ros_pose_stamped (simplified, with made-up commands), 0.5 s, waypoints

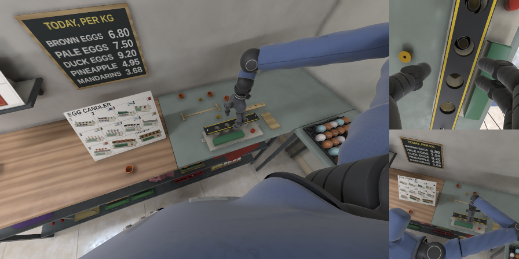R 583 -371 105, 0 0 -100, -97 -25 0, 67, tips 0 -46 176, 15 44 178, -15 44 178. Base. Head -14 56. Camera 124 -26 789, 54 -13 -83, -25 -97 0
pose: {position: {x: 0.5833, y: -0.3714, z: 0.1054}, orientation: {x: 0.790, y: -0.613, z: -0.001, w: 0.001}}
gripper: {position: 0.0675}
thumb: {thumb_x: 0.0000, thumb_y: -0.0458, thumb_z: 0.1764}
index: {index_x: 0.0152, index_y: 0.0441, index_z: 0.1781}
middle: {middle_x: -0.0152, middle_y: 0.0442, middle_z: 0.1781}
base: {forward: 0.0000, left: 0.0000, turn_left: 0.000}
head: {pan: -0.249, tilt: 0.980}

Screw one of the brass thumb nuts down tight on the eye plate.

pose: {position: {x: 0.6320, y: -0.3532, z: 0.1173}, orientation: {x: 0.973, y: -0.233, z: -0.003, w: 0.001}}
gripper: {position: 0.0409}
thumb: {thumb_x: 0.0000, thumb_y: -0.0340, thumb_z: 0.1755}
index: {index_x: 0.0152, index_y: 0.0327, index_z: 0.1772}
middle: {middle_x: -0.0152, middle_y: 0.0327, middle_z: 0.1773}
base: {forward: -0.0001, left: -0.0001, turn_left: -0.001}
